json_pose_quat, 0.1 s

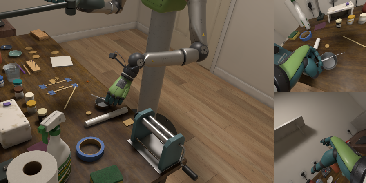R 594 -197 311, 84 54 4, 48 -78 40, 96, tips 15 -12 123, 21 106 124, 4 106 125, -13 107 122, -28 104 102. L 592 366 30, 16 -24 -96, -84 -55 0, 0, tips 18 -37 106, 20 -52 108, 6 -43 68, -10 -42 60, -21 -40 55. Camera 1124 1165 764, -54 -63 -57, -80 59 11
{"right": {"position": [0.594, -0.197, 0.311], "rotation": [0.058, -0.611, -0.324, -0.720], "gripper": 0.096, "thumb": [0.015, -0.012, 0.123], "index": [0.021, 0.106, 0.124], "middle": [0.004, 0.106, 0.125], "ring": [-0.013, 0.107, 0.122], "little": [-0.028, 0.104, 0.102]}, "left": {"position": [0.592, 0.366, 0.030], "rotation": [0.070, 0.869, -0.471, 0.130], "gripper": 0.000, "thumb": [0.018, -0.037, 0.106], "index": [0.020, -0.052, 0.108], "middle": [0.006, -0.043, 0.068], "ring": [-0.010, -0.042, 0.060], "little": [-0.021, -0.040, 0.055]}}

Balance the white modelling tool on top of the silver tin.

{"left": {"position": [0.590, 0.367, 0.026], "thumb": [0.018, -0.040, 0.105], "index": [0.020, -0.049, 0.106]}}
